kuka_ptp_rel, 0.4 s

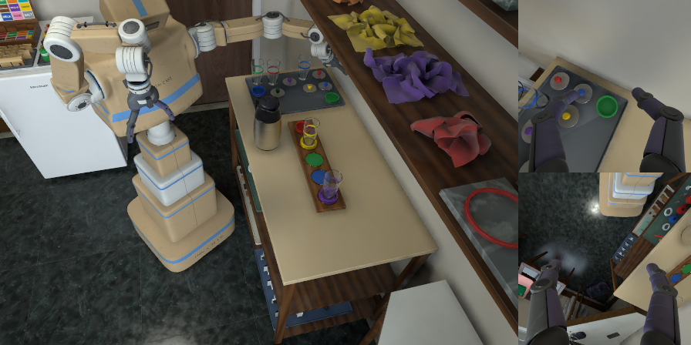R joints 157 1 -135 75 -84 72 48, 367 -179 433, 0 0 -100, 0 100 0, 126, tips 0 -74 146, 0 74 147. L joints 99 69 -96 51 -76 -39 -113, 356 801 191, 0 68 -73, 100 0 0, 83, tips 0 50 146, 0 -49 147. Torso joints 497. Base. Camera 1177 -504 1205, -46 44 -77, 68 73 2

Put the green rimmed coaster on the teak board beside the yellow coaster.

L: PTP_REL {A1 -3.05, A2 -0.10, A3 -0.38, A4 0.08, A5 2.71, A6 1.06, A7 0.77}
L: GRIP(83.0)
SET_base({forward 0.3, left -0.2, turn_left 0.03})
